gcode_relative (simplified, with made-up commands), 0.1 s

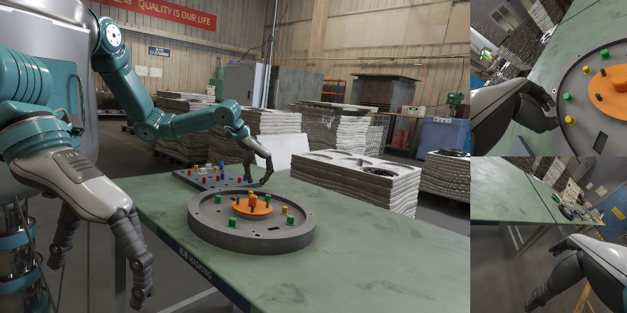R 473 -207 137, 0 0 -100, 100 0 0, 96, tips 15 -12 123, 21 106 124, 4 106 125. L 477 432 82, 0 0 -100, -90 -44 0, 22, tips 16 -29 124, 24 -67 126, 6 -67 125. Base. Camera 694 -434 342, -31 93 -21, 94 34 9

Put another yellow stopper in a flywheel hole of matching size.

T2 G91 G1 X-15.4 Y14.3 Z0.1 A0.0 B0.0 C0.9 S24.4
